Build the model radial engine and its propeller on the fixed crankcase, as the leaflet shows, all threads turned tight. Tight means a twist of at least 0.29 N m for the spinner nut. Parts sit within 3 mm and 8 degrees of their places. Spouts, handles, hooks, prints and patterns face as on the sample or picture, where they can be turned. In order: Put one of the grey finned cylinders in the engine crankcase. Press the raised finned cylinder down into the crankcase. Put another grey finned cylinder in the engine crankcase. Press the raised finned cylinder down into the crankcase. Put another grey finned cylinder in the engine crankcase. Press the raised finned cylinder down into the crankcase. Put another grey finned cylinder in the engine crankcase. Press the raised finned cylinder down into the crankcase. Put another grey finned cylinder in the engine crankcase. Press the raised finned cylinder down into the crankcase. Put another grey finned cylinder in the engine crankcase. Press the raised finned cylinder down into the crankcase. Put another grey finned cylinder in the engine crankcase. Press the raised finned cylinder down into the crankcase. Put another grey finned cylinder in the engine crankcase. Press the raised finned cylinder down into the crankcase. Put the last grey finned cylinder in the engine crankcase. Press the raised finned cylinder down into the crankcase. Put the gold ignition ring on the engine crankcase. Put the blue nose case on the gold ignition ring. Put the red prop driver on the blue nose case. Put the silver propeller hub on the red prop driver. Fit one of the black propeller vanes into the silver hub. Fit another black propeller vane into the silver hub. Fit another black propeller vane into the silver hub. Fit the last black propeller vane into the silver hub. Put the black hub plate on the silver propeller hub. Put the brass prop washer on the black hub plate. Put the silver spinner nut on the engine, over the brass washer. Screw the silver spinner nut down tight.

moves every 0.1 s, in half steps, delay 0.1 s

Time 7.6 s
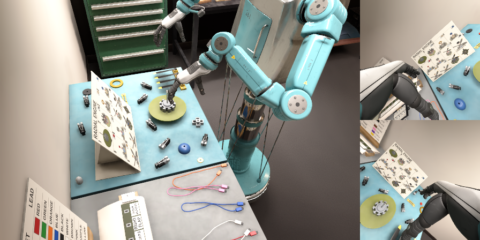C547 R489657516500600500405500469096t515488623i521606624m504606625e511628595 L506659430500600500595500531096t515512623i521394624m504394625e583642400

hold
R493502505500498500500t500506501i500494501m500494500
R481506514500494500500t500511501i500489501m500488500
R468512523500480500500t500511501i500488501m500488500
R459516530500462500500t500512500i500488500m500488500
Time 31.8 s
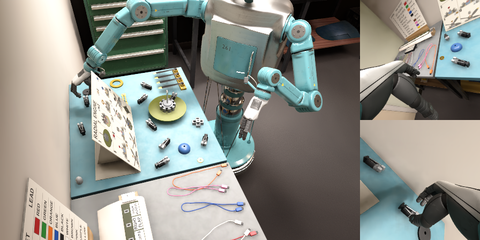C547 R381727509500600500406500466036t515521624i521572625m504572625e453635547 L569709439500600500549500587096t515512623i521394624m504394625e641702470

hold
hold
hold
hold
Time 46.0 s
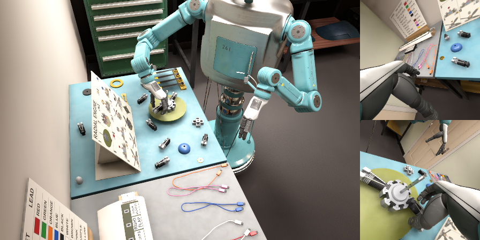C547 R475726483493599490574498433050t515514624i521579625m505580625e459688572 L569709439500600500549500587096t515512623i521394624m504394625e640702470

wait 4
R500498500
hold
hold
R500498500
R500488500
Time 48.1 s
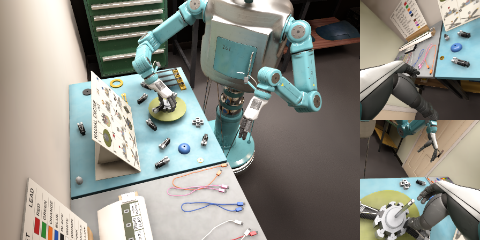C547 R486720482511599501572493431052t515513624i521580625m505580625e461688565 L569709439500600500549500587096t515512623i521394624m504394625e640702470

R500522502
hold
R502512502
hold
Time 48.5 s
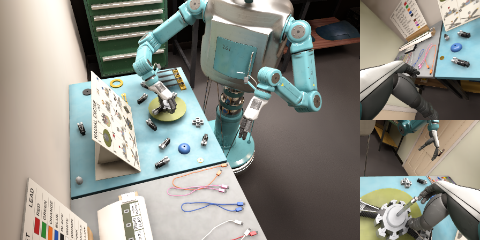C547 R486723482510599502572494430053t515512624i521580625m505580625e461689565 L569709439500600500549500587096t515512623i521394624m504394625e640702470

Rt501502500
R500518502t501503501
R500524502
R500528502
R500528502
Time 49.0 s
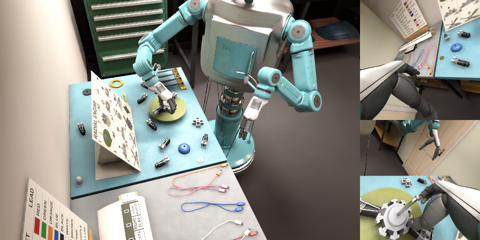C547 R486724482510599502572494431052t515513625i521580625m505580625e461689566 L569709439500600500549500587096t515512623i521394624m504394625e640702470

Rt501502500
hold
hold
R500504504t499505500i500495500m500495500
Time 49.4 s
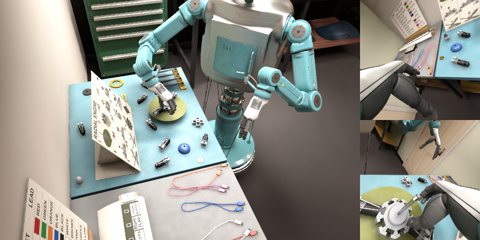C547 R486725482510600502572494430051t516513624i521580625m505580625e461689565 L569709439500600500549500587096t515512623i521394624m504394625e640702470

R495486506
R483470512496500498500t500505500i500495500
R467464527t500504500i500496500m499496500
R443476551498494504500t501508499i500495500
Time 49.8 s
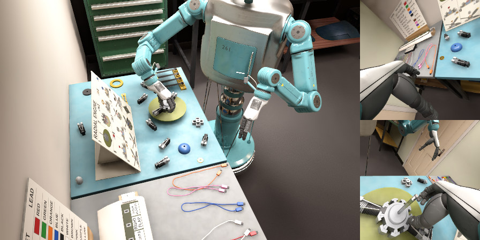C547 R484722483510599502572494431042t515518624i521575625m505575625e460688567 L569709439500600500549500587096t515512623i521394624m504394625e640702470

R423492571499490508500t500501500i500499500m500499500
R410504582499488510500t500508498i500494499m500497499
R408512584499486510500t499498500i500501500m500499500
R412522578497486510500
